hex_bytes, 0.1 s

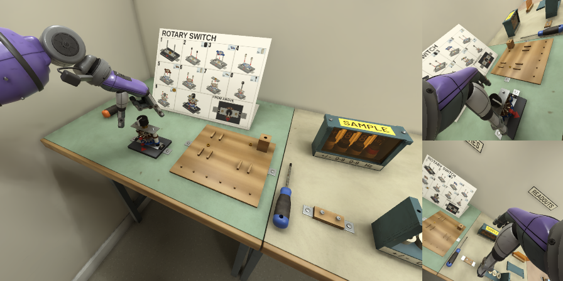R 189 -29 171, 0 100 0, 42 0 91, 96, tips 15 -12 123, 21 106 124, 4 106 125, -13 107 122. L -199 296 424, 1 100 -3, -88 0 -47, 69, tips 15 10 124, 16 -104 124, 7 -44 73, -10 -40 65. Base. Head 25 42. Camera 395, 0 67 74, 100 0 0

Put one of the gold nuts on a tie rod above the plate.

800800800800800800000800800800800800800800800800800800800800800800800800800409800800800800800800800800800800800800800800800800800
